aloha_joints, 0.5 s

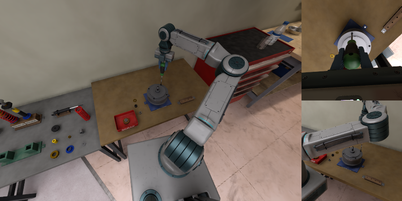R joints 55 73 95 93 -72 93 -101, 590 -80 273, 0 1 -100, -63 -77 -1, 31. Torso joints 597. Base. Head -12 55. Camera -6 135 797, 55 -12 -82, -22 -98 0
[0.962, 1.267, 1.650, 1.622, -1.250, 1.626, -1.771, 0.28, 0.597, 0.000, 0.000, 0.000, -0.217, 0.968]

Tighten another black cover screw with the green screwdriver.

[0.967, 1.200, 1.569, 1.625, -1.184, 1.544, -1.089, 0.20, 0.597, 0.000, 0.000, 0.000, -0.216, 0.968]
